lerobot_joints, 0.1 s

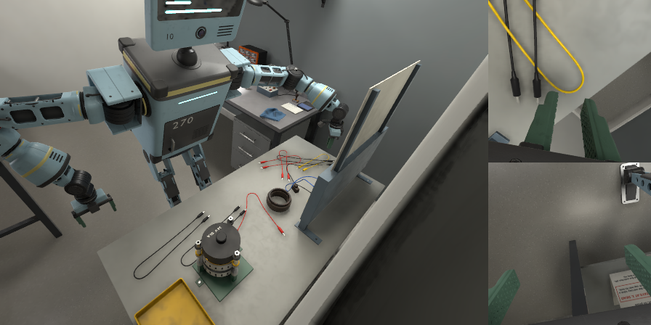R joints 86 109 -147 130 -164 32 -120, 30 -447 716, -1 2 -100, 0 100 2, 110. L joints 99 74 -99 61 98 -66 20, 450 667 836, 6 1 -100, -56 83 -2, 25. Torso joints 444. Base. Camera 809 -444 1563, -50 56 -66, 69 72 9
{"right_j1.pos": 85.8, "right_j2.pos": 108.9, "right_j3.pos": -147.0, "right_j4.pos": 130.2, "right_j5.pos": -163.9, "right_j6.pos": 31.9, "right_j7.pos": -119.7, "right_grip.pos": 100, "left_j1.pos": 99.1, "left_j2.pos": 74.4, "left_j3.pos": -98.9, "left_j4.pos": 61.4, "left_j5.pos": 97.5, "left_j6.pos": -66.1, "left_j7.pos": 19.9, "left_grip.pos": 23, "t1.pos": 443.6, "forward.pos": 0.0, "left.pos": 0.0, "turn_left.pos": 0.0}

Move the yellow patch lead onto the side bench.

{"right_j1.pos": 85.8, "right_j2.pos": 109.0, "right_j3.pos": -147.0, "right_j4.pos": 130.2, "right_j5.pos": -163.9, "right_j6.pos": 31.8, "right_j7.pos": -119.7, "right_grip.pos": 100, "left_j1.pos": 93.9, "left_j2.pos": 70.1, "left_j3.pos": -98.5, "left_j4.pos": 50.7, "left_j5.pos": 102.1, "left_j6.pos": -64.4, "left_j7.pos": 14.6, "left_grip.pos": 23, "t1.pos": 443.5, "forward.pos": -0.1, "left.pos": 0.0, "turn_left.pos": 0.0}
